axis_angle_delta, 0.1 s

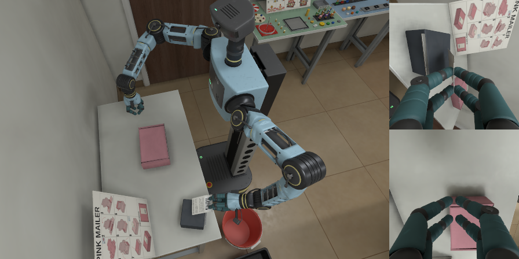R 504 -158 980, 0 0 -100, -100 6 0, 3, tips 19 -10 131, 19 10 131, -19 10 131, -19 -10 131. L 245 425 963, 84 -28 -47, 44 -15 88, 0, tips 18 6 131, 19 -7 130, -19 -6 131, -19 6 131. Base. Camera 375 667 2016, -12 -51 -85, -97 25 -1

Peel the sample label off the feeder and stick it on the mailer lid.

right position: 0.0 0.0 0.0; gripper: 0.4; thumb: 0.0 0.0 0.0; index: 0.0 0.0 0.0; middle: 0.0 0.0 0.0; ring: 0.0 0.0 0.0
left position: 4.2 -3.7 0.1; rotation: -0.03 0.04 1.00 1.5; gripper: 0.0; thumb: 0.0 -0.5 -0.3; index: 0.0 0.6 -0.3; middle: 0.0 0.7 -0.3; ring: 0.0 -0.8 -0.4
base: 0.0 0.0 0.0
